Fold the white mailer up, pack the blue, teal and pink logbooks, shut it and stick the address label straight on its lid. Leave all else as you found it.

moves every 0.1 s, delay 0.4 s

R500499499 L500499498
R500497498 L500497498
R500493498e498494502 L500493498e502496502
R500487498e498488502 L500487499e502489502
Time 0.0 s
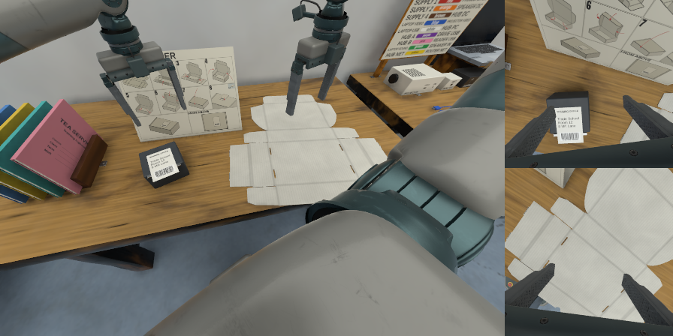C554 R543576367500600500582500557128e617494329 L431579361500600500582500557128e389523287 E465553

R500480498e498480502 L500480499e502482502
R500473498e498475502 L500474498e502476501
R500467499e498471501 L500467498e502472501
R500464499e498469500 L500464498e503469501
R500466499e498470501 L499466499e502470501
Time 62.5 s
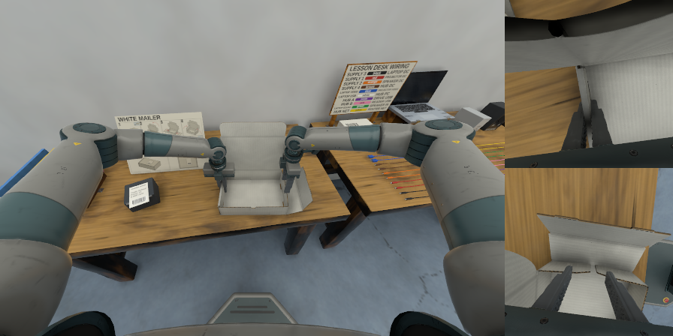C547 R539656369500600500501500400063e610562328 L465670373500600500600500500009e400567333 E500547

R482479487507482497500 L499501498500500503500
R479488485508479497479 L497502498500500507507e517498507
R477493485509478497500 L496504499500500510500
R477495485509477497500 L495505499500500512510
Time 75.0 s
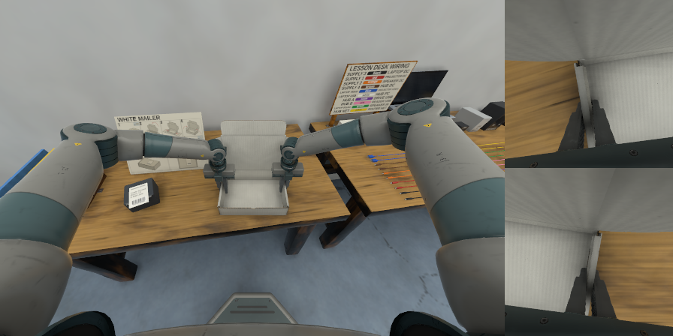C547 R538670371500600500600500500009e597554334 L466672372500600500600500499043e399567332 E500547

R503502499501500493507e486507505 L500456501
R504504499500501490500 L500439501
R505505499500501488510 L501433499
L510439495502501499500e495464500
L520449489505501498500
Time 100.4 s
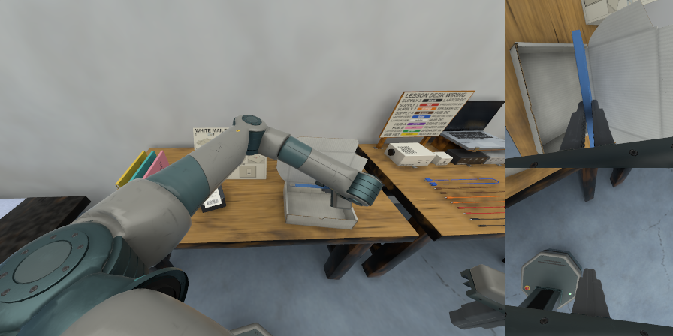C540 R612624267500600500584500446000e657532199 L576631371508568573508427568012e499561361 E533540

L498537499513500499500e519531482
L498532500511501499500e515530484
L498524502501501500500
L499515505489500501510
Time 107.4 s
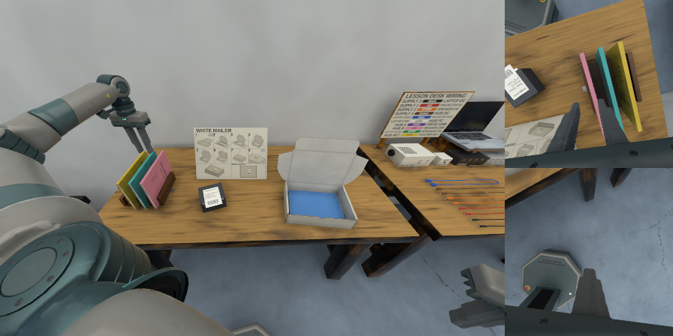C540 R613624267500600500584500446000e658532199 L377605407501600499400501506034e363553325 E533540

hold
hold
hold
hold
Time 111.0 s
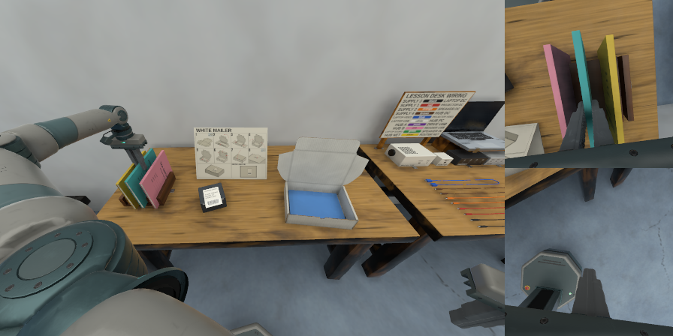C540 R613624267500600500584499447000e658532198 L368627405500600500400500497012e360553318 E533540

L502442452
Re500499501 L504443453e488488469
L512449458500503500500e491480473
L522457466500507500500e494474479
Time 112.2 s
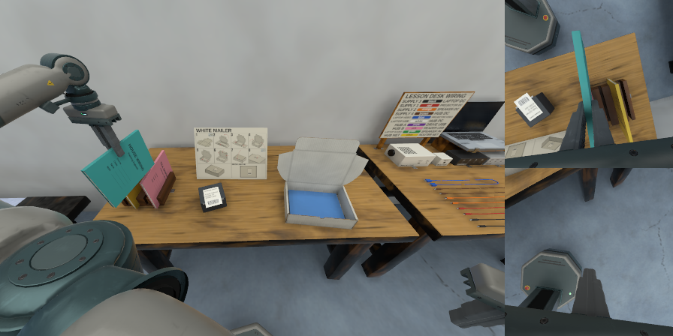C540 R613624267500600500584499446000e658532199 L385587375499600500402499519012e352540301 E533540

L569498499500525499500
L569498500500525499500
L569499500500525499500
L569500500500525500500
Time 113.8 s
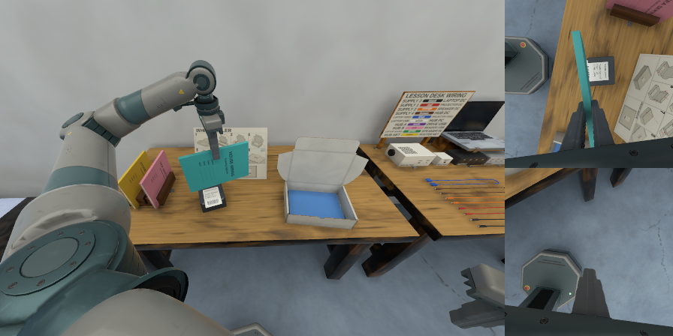C540 R613624267500600500584499447000e658532199 L472593378498600507464493593012e397554357 E533540

L571514504507517501500
L572514504507518501500
L572514503506518500500
L572514502506517500500
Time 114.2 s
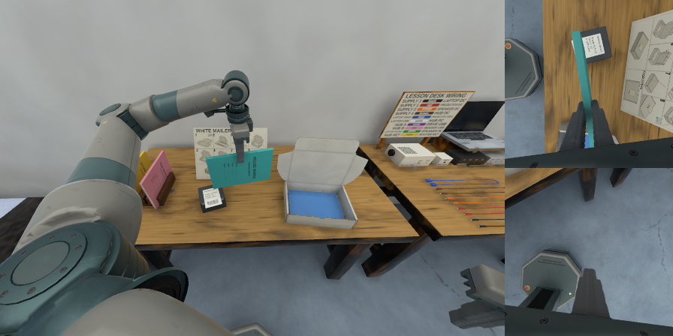C540 R613624267500600500584500446000e657532199 L497599380499599515485485598012e415552366 E533540

L571514499507513500500
L571514497508508500500
L571513493508504499500
L571512491509502498500
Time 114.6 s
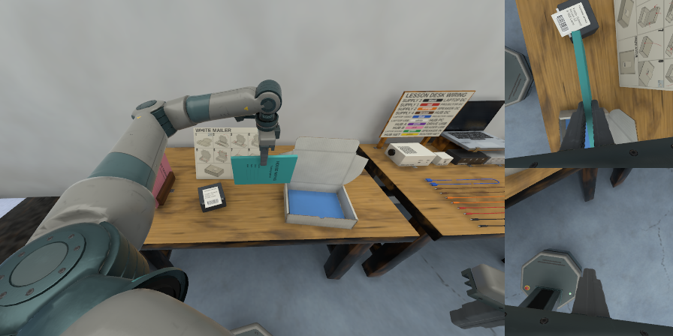C540 R613623267500600500584500446000e657532199 L517603381501598521502479598012e435553371 E533540

L570512490509501498500
L566511489509500498500
L548508492
hold
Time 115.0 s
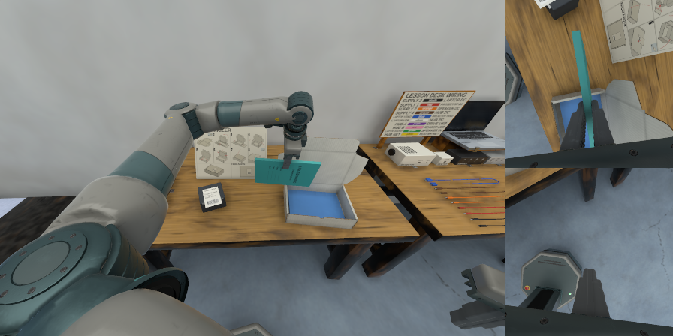C540 R613623267500600500584500446000e657531198 L539608381502596528511472595012e457555372 E533540

L510500498
L501499499
hold
hold
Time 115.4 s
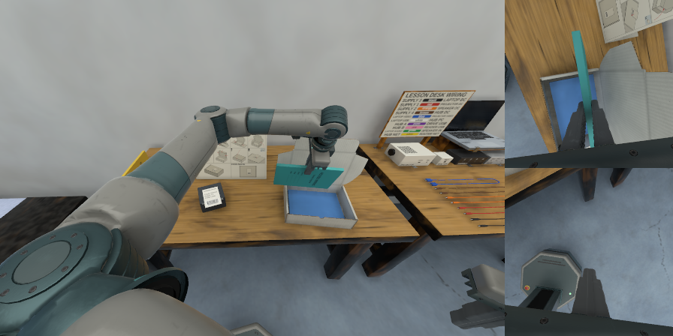C540 R612623267500600500584500446000e657531199 L559612378503593536511464592012e473557370 E533540

L499498499501500500500
hold
L505502497505500499500
L517510492513500498500
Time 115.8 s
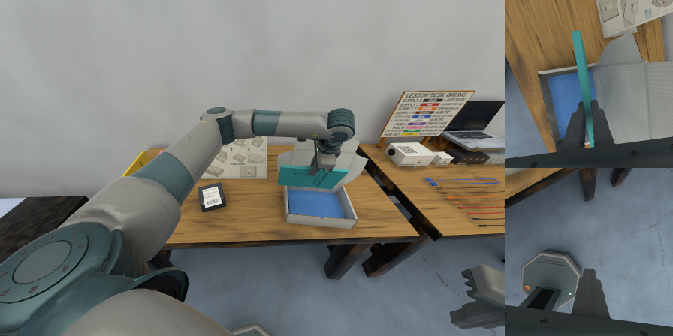C540 R613623267500600500585500447000e657532198 L560612378504593536511463592012e475557370 E533540

L528518487520500497500
L536522483524500497500
L536526482524501497500e549509483
L531530484524501497500e550502481
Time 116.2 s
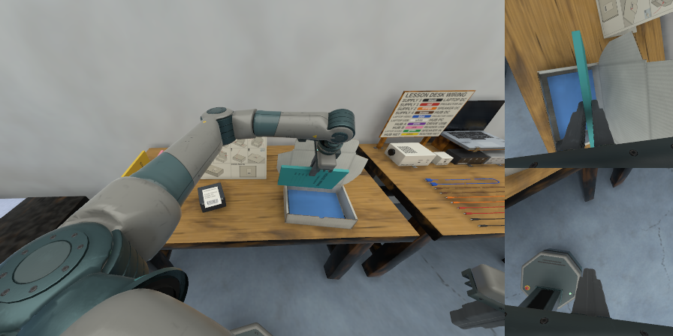C540 R613623267500600500584500446000e657532198 L561613377504592539511461591012e476558369 E533540

L522536487523501497500e548495480
L512543491522500497500e544496480
L505548494521500497500e543502478
L500550496520500497500e540511477
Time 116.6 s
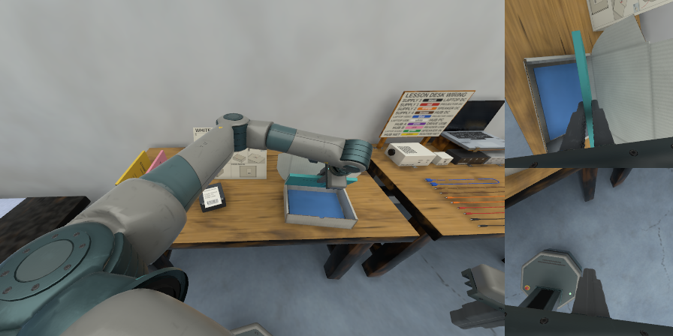C540 R612624267500600500584500446000e657532199 L572621373507579560509439579012e491561364 E533540

L498547497518500498500e535522477
L498541498516500498500e529529478
L498537498515500499500
L498533499514500498500
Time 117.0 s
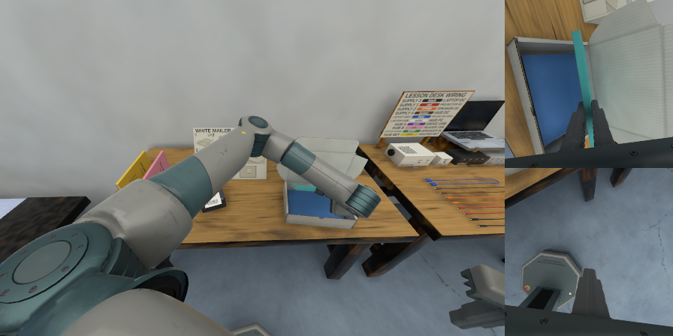C540 R612624267500600500584500446000e657532199 L577635370509562578507422562012e505562358 E533540

L499528500507501499500
L499518503496501500500
L500509506485500502510
L499507506476500503500
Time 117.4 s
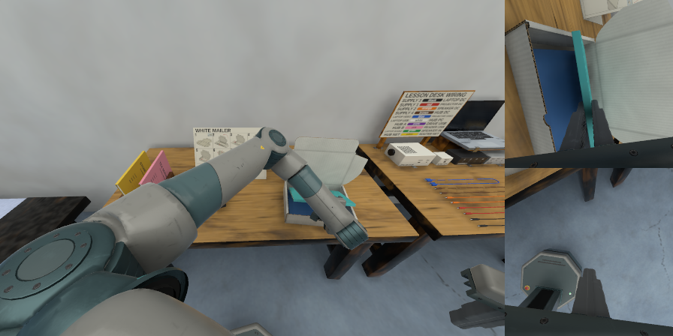C540 R612624267500600500584500446000e657532199 L576649370510547587506412547012e512571351 E533540

L499507507472500503513
L499504506472500502500
L499504504473500502514
L499505504473500502500
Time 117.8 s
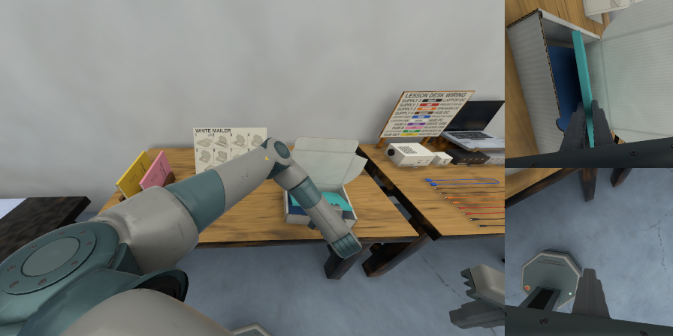C540 R612624267500600500584500446000e657532200 L577656372509553584507415553022e510573353 E533540

L500506503473501502515
L500507504473501502500
L500507504473501502514
L500507505474500502500
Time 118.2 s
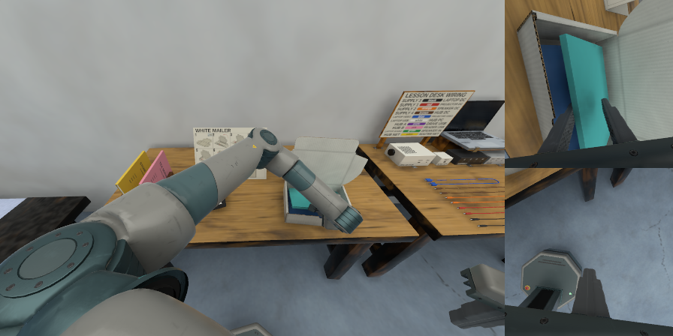C540 R612624267500600500584500447000e657532199 L577658373507573568509432573050e502568358 E533540

L500509504474500502515
L500510505474500502500
L499513504475500502514
L500512505478500502500
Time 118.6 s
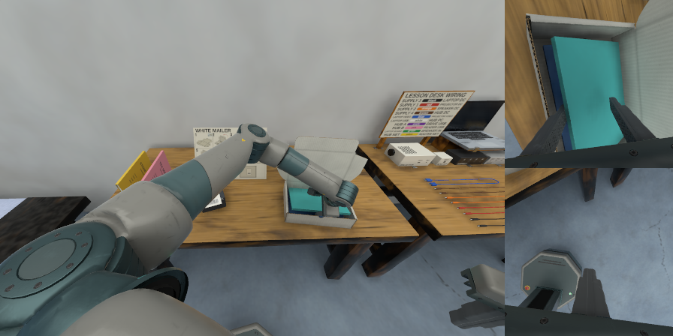C540 R612624267500600500584500447000e657532199 L577660374505590543511457589080e496567362 E533540

L500510504484500501513
hold
L499503500
hold
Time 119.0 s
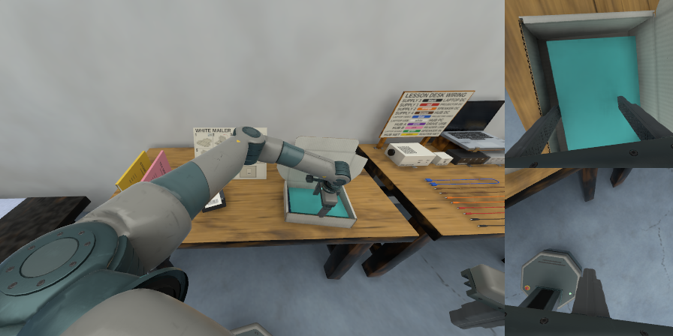C540 R612624267500600500584500447000e657532199 L577664375501599516512484598109e495572361 E533540

L498500499500500500506
hold
hold
hold
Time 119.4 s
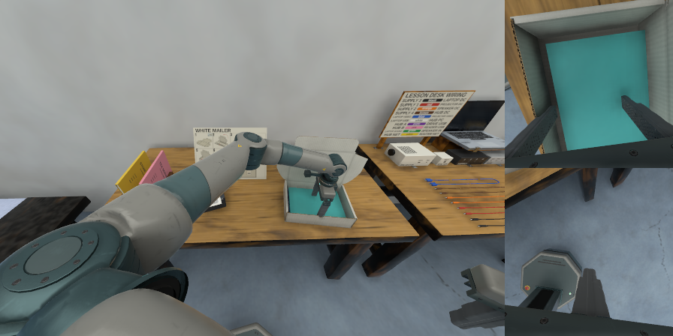C540 R612624267500600500584500447000e657532199 L577666376501600505512495599122e496574360 E533540

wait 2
L499477499499500500500
L498454499498500500500
L497435500497500500500
L492431500497500500500
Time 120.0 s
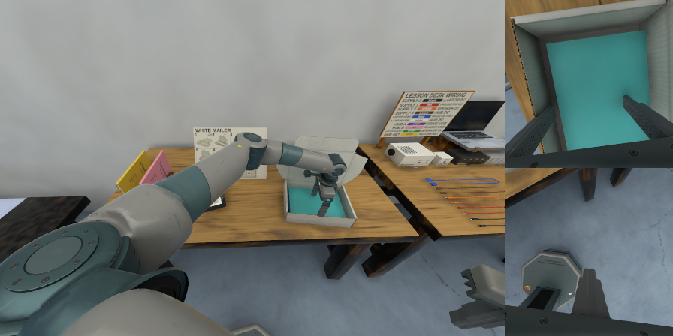C540 R612624267500600500584500446000e657532199 L577666376500600505512495599128e496574360 E533540

L482436501497498500500
L471443503497494501460
L457453506498491501460
L446460508499488500460
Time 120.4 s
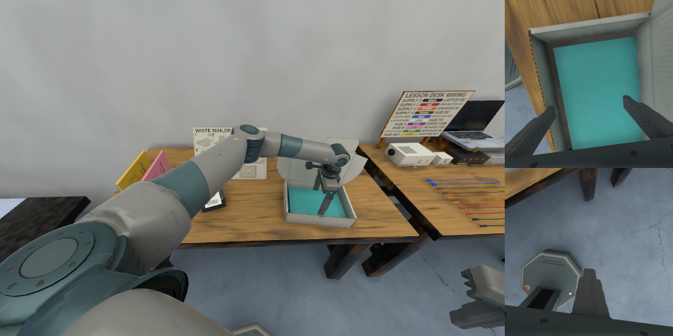C540 R612624267500600500584500447000e657532199 L577651376501600502512498599128e493565363 E533540

L437465509499487500460
L433468509499486500460e437479513
L432469510499486501477
L431470510499486501500
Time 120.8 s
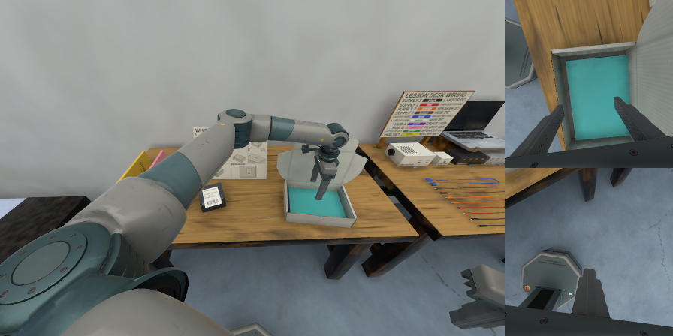C540 R612624267500600500584500447000e657532199 L566634378500600501504499600086e481556368 E533540

L431471509499486501500
L430472509500486500500
L430474509500486500500
L429477508500485500500
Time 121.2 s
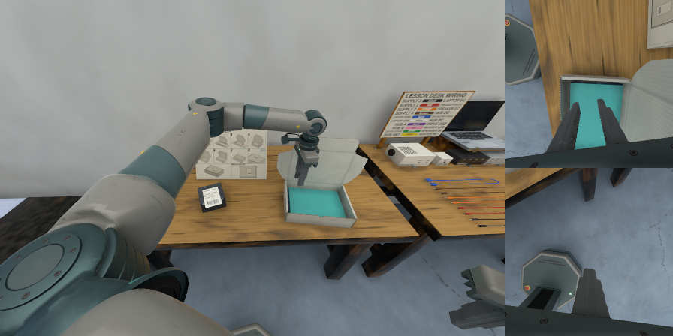C540 R613624267500600500584500447000e657532199 L545625381500600500489500599034e461549372 E533540

L429479507499484501500
L428482506499483501500e439491487
L428484506499482501500
L427486505500481501500
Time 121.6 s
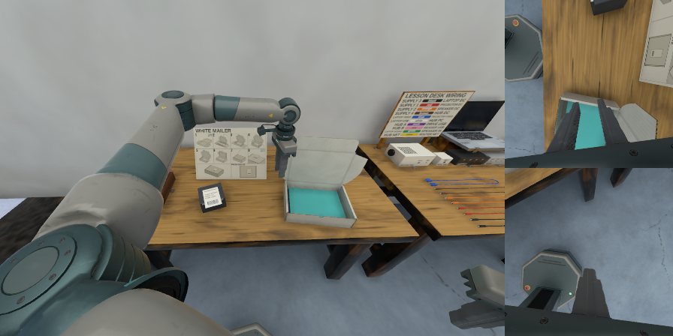C540 R613624267500600500584500447000e657532199 L524617384501600501473500596034e439546371 E533540

L427488504500480501500
L426490504500480501500
L426491504499481500500
L426491504499481500500
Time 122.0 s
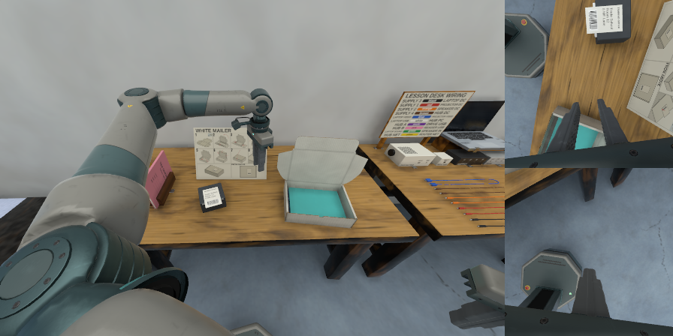C540 R613624267500600500584500446000e657532199 L501611387500600500455500589034e418543366 E533540

L426492505500481500500
L426492505500481501500
L427493507500481501500
L427494508500480501500
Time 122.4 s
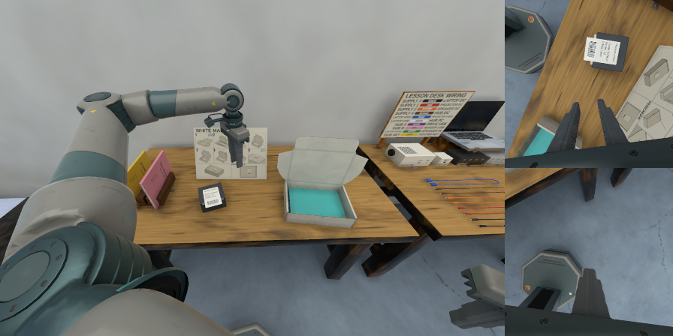C540 R613624267500600500584500446000e658532199 L475608389501600500435501576034e399545358 E533540

L427495510500480501500
L427496511500481501500
L427497513500481501500
L428497514500481501500
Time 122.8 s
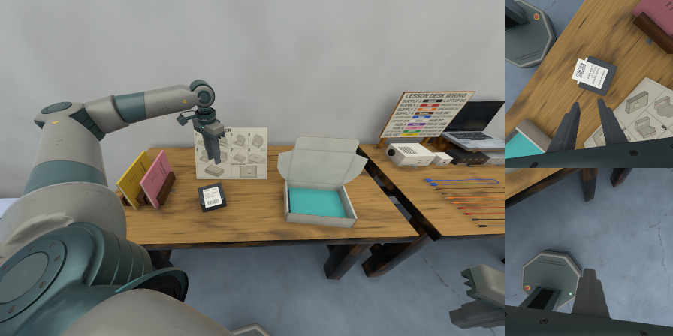C540 R613624267500600500584500446000e658532199 L455606391501600500422500563034e383548347 E533540

L428498515500480501500
L428498516500481501500
L428499516500481501500
L428498516501481500500
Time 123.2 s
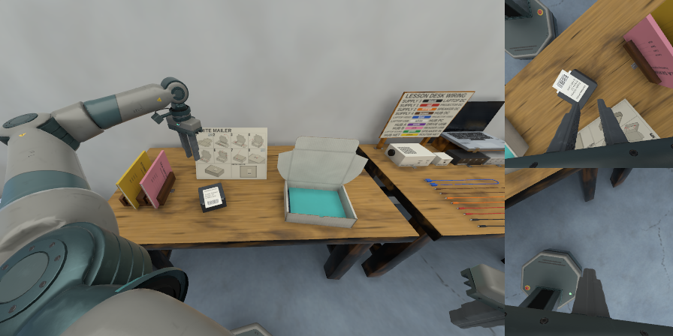C540 R613624267500600500584500446000e658532199 L433606396500600500411500545034e372550337 E533540

L428498517501481501500
L428499517501481501500
L428499517500481501500
L432499516500481501500
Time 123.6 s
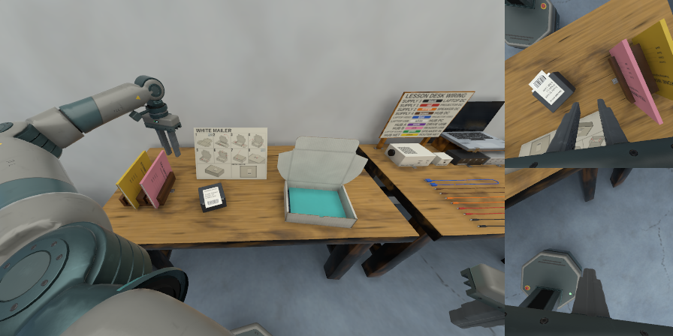C540 R613624267500600500584500446000e658532199 L410605401501600499403501525034e366552330 E533540

L450499511501486501500
hold
hold
hold
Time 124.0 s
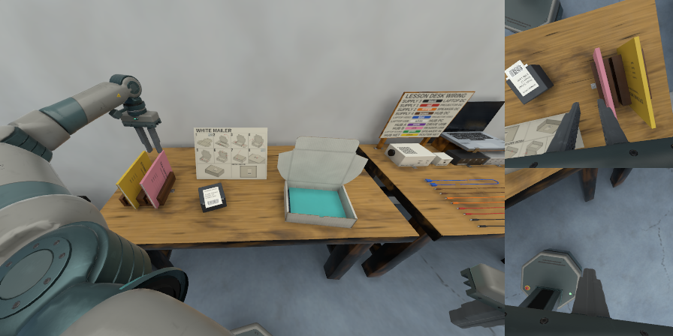C540 R613624267500600500584500446000e658532199 L387606407501600499400501504034e364552327 E533540

L500498499
hold
L500501499
L500517499
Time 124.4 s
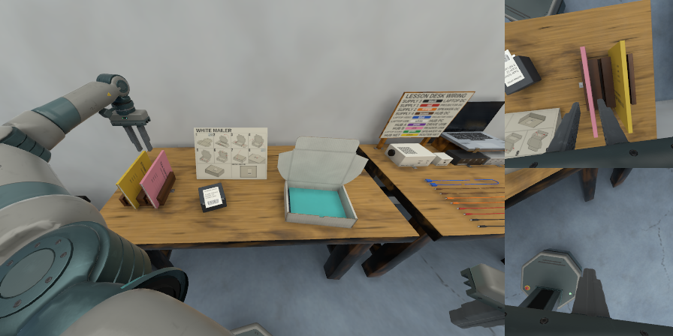C540 R613624267500600500584500447000e658532199 L380605409500600500400500497034e364552327 E533540

L500534499
L500547499
L499551499
L499549499
L499545498
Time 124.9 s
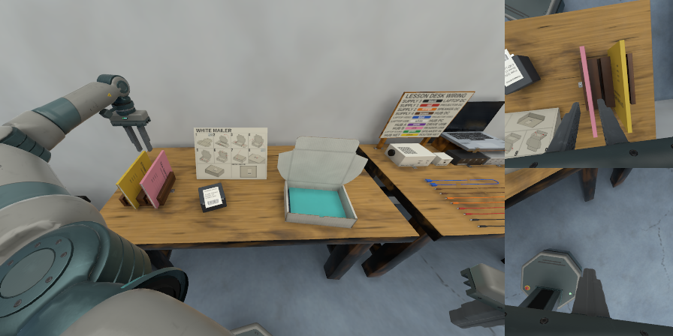C540 R613624267500600500584500446000e658532199 L380608409500600500400500497034e364553326 E533540

L500541498
L501537498
L500526498
hold
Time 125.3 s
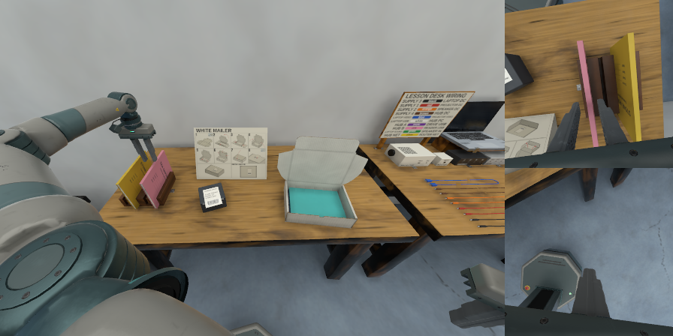C540 R613624267500600500584500447000e658532199 L380624410500600500400500497034e364554326 E533540

hold
hold
L501499499
L501499499500500500466
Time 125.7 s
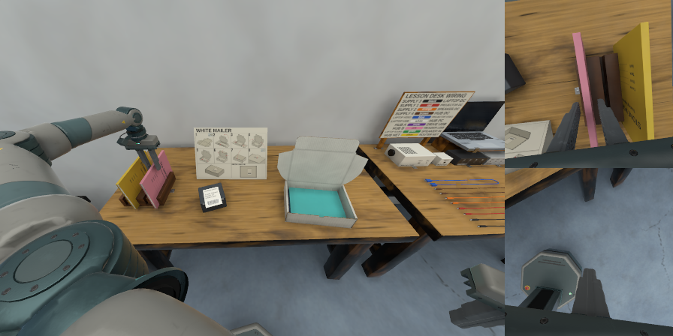C540 R613624267500600500584500447000e658532199 L380636409500600500400500497034e364555326 E533540

hold
hold
hold
hold
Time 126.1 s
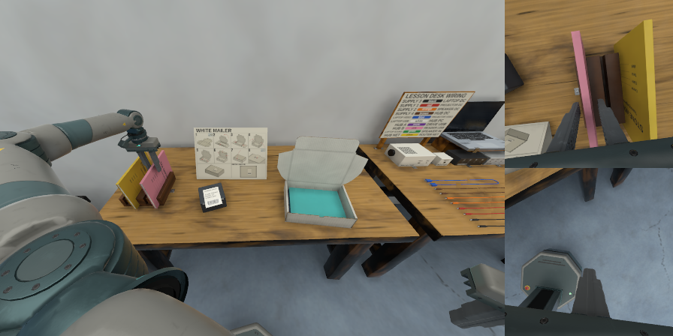C540 R613624267500600500584500446000e658532199 L380636409500600500400500497034e364555327 E533540

hold
L500482492
L501466485
L501451477
L501442470
Re500501502 L501440462e483501471
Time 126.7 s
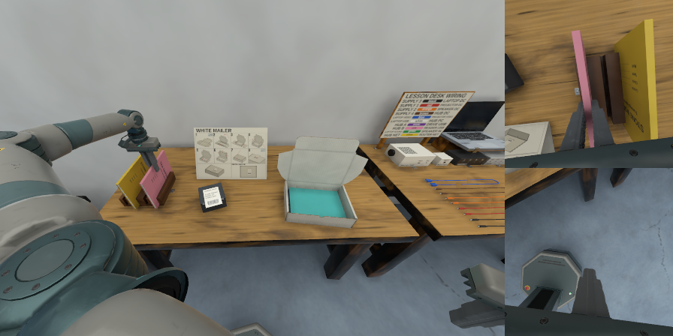C540 R613624267500600500584500446000e658532199 L380636409500600500400500497012e364554326 E533540

L501439457
L502440453
L502440452
L502441451
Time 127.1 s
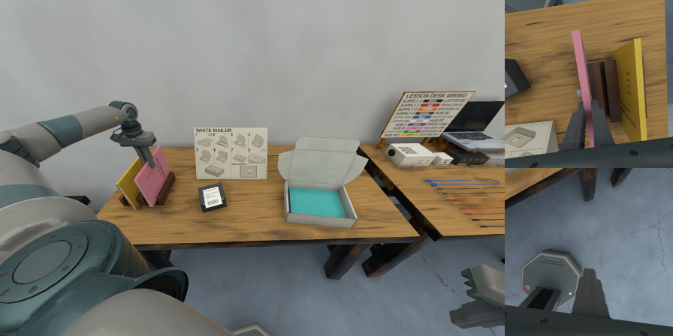C540 R613624267500600500584500447000e658532199 L380623402500600500400500497012e359553318 E533540

L505442453500501500500
L513450459500504500500
L524460467500509500500
L538473479500515500500
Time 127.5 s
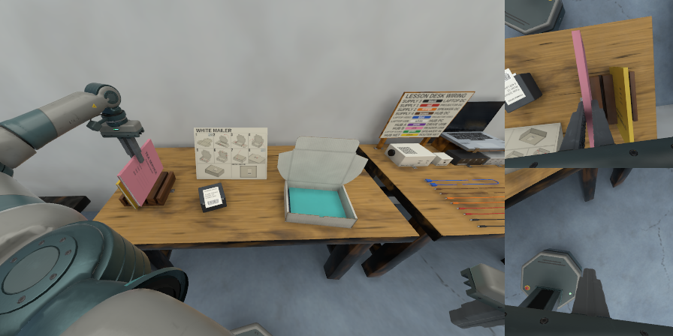C540 R613624267500600500584499446000e658532199 L381602387500600500400500497012e354554308 E533540

L550484488499520500500
L559492495499524500500
L564496499499525499500
L565497500500526499500
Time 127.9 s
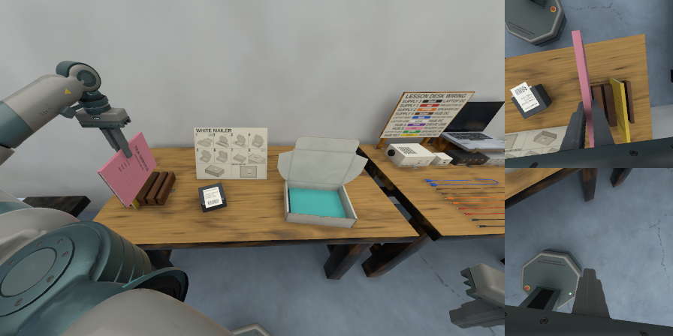C540 R613624267500600500584500446000e658532199 L385590377500600501400499503012e353554305 E533540

L565497499500526499500
L565497499500526499500
L565498499500526500500
L565498500500525500500
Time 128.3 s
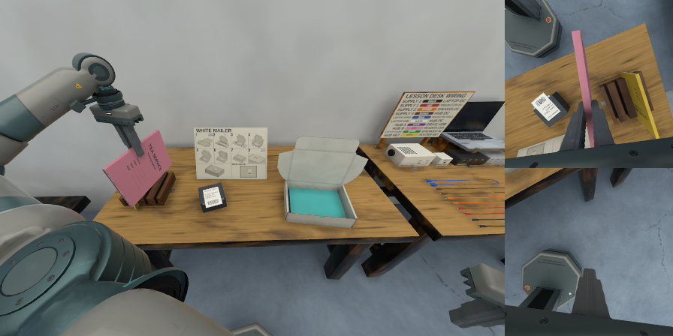C540 R613624267500600500584499446000e658532199 L405588375499600500405500531012e357552314 E533540

L565498500500526500500
L565499500500525499500
L566500500500526499500e538495543
L567502501501525499500e540492542
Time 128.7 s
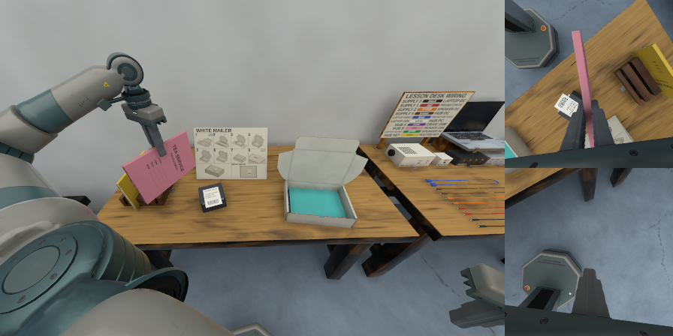C540 R613624267500600500584499446000e658532199 L426588376499600500418500557012e364551326 E533540

L567503502501524500500e544493543
L568506503503523501500
L569508504505521501500
L570511505506520501500
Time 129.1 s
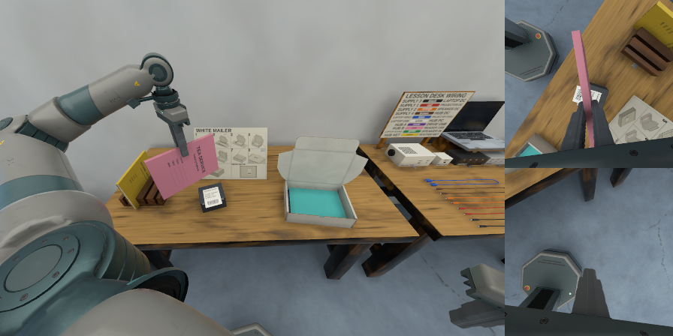C540 R613624267500600500584499447000e658532199 L444588376500600500434500575012e375549340 E533540

L571513505507519501500
L571514506507519501500
L572515506507519501500e560500532
L572515507507519501500
